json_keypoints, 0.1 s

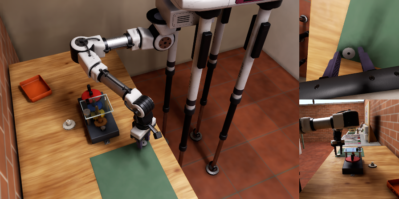R 423 363 877, 0 0 -100, 78 62 0, 41. Base. Camera 592 1016 1850, -20 -66 -73, -96 28 1
{"arm": {"points": [422.2, 363.2, 997.1, 398.5, 344.4, 877.0, 446.7, 382.5, 877.2]}, "base": [0.0, 0.0, 0.000]}

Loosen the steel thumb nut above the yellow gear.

{"arm": {"points": [431.7, 357.4, 1023.4, 403.6, 346.1, 903.3, 460.7, 368.9, 903.5]}, "base": [0.1, 0.0, 0.000]}
